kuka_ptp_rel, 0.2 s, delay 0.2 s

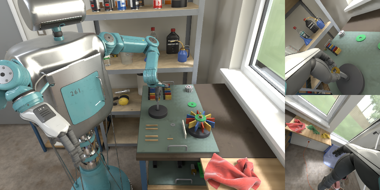R joints 62 61 -29 139 68 -107 58, 391 -267 1178, 0 0 -100, 100 0 0, 96, tips 15 -12 123, 21 106 124, 4 106 125. L joints 50 73 -78 132 54 -114 171, 261 404 934, 0 1 -100, 34 -94 -1, 21, tips 15 -26 125, 21 -62 126, 4 -63 125. Torso joints 382. Base. Camera 770 -412 1541, -52 68 -52, 81 58 -6

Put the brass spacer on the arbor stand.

R: PTP_REL {A1 0.03, A2 -0.01, A3 0.01, A4 0.06, A5 0.03, A6 -0.05, A7 0.06}
L: PTP_REL {A1 -0.66, A2 -0.34, A3 -0.34, A4 -0.70, A5 -0.83, A6 0.71, A7 0.03}
L: GRIP(6.3)
